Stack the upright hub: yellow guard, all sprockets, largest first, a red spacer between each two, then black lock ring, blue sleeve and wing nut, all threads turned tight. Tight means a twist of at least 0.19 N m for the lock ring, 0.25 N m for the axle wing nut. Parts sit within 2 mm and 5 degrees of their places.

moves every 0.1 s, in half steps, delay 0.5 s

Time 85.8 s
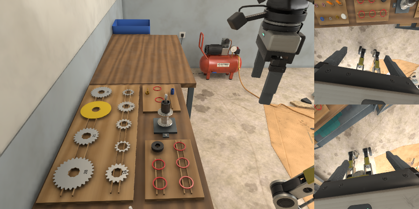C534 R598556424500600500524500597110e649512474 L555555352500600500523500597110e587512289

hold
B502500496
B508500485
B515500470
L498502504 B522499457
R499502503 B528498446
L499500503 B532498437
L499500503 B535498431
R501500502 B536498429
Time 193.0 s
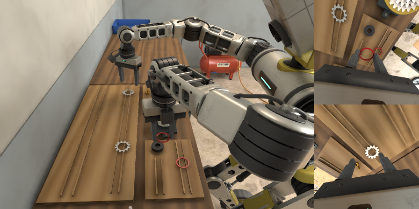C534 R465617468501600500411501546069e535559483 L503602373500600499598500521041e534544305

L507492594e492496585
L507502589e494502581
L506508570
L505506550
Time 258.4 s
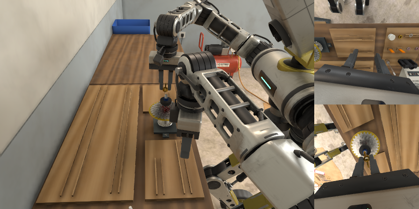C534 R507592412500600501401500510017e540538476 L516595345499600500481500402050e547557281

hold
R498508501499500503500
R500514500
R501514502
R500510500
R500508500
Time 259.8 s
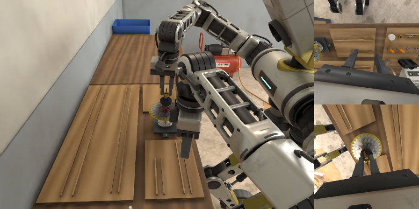C534 R507597412499600500400499510017e539540477 L516595345499600500481500402050e547557281

hold
R500504500500544500500e507484496
R500504500500586500500
R500504500500600500500
R500504500498604501500e510478493
R500504500498604501500
R500502500500602500500e511476491
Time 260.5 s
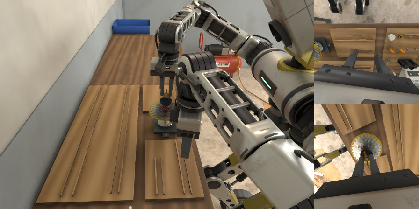C534 R507597412499600500401499515017e539539477 L516595345499600500481500402050e547557281

R500502500500602500500
R500502500498596501532e512478489
R500502500498560501500
hold
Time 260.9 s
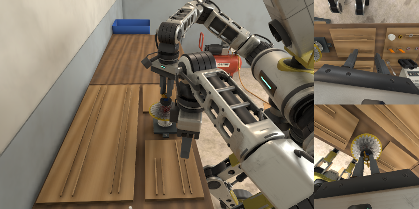C534 R507597412498600500447499585017e541535475 L517594345499600500481500402050e547557281

hold
R498500501
R488502511500494500500
R476504521500490500500
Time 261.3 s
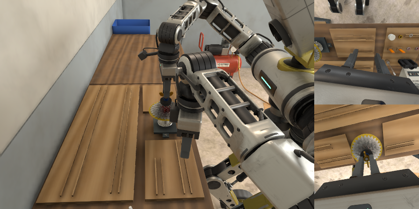C534 R507597412499600500509500600049e544530473 L517595345499600500481500402050e547557281

R470504530500486500500
R472502533502480499500
R486500536500478500500
R501500538500480500500
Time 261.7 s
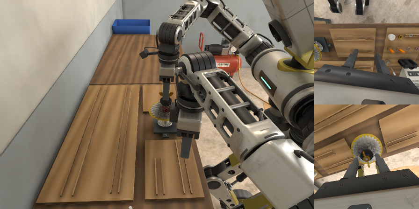C534 R506597413498600500509500600049e543531474 L517595345499600500481500402050e547557281

R520500533500480500500e517498529
R533500521500480500500
R539500508502480499500
R538502496502480499500
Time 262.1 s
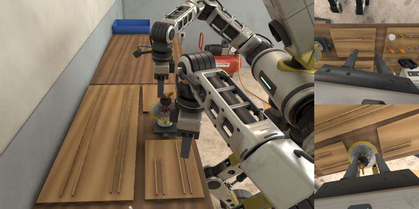C534 R500598420499600500494500600050e543534478 L516595345499600500481500402050e547557281

R532500479500480500500
R519500463500480500500
R498500458502480499500
R481500457500478500500
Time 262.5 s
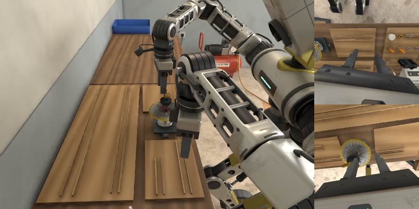C534 R506598425499600500479500598049e547534484 L516595345499600500481500402050e547557281

R465500466500478500500
R454500475500480500500e478508464
R452500489498480501500e483510475
R454500507498480501500e487512492
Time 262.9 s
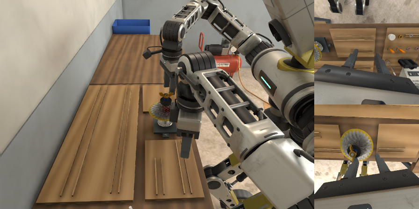C534 R510598420499600500467499594049e545534481 L516595345499600500481500402050e547557281

R466500525500482500500
R480500535500482500500
R498500537500480500500
R516502535500480500500
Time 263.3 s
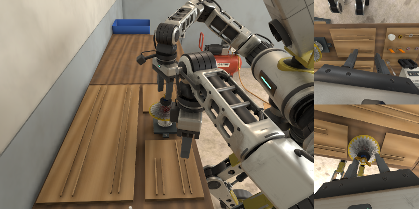C534 R501598413499600501450499586049e540536474 L517595345499600500481500402050e547557281

R531502528501480502500
R537500519503480501500
R538500499502480499500
R533500478500480500500
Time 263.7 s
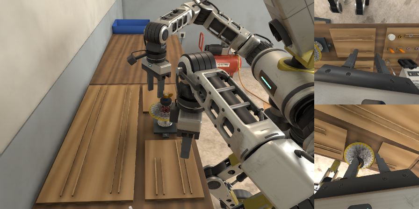C534 R497598419499600500437500578050e540538477 L516595345499600500481500402050e547556281

R520500462500478500500e493492478
R505500453499478498500e484492462
R488500453499480498500
R475500456500480500500
